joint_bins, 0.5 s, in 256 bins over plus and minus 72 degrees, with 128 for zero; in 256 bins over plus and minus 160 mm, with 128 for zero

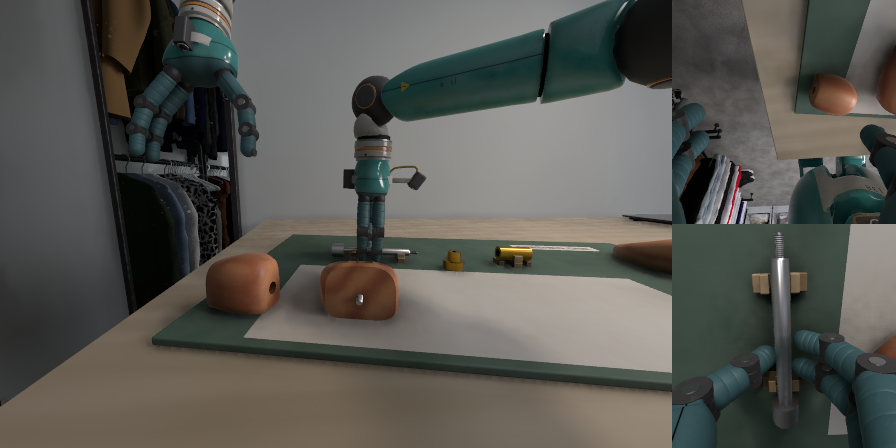R joints 115 41 -76 73 -88 87 63, 600 -56 26, -1 2 -100, -99 11 1, 12, tips 0 -15 145, 12 15 147, -12 13 147. L joints 138 62 -93 85 -56 102 -46, 504 172 183, -28 3 -96, -12 -99 1, 118, tips 0 68 145, 12 -67 147, -12 -67 147. Torso joints 345. Base. Head 0 10. Camera 183 0 143, 98 0 -17, 0 -100 0

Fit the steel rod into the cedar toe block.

128 128 128 128 128 128 128 0 128 134 126 128 124 127 128 123 126 128 128 128 128 128 128 128 239 128 128 128 128 128 128 128 128 128 128 128 128 128 128 128
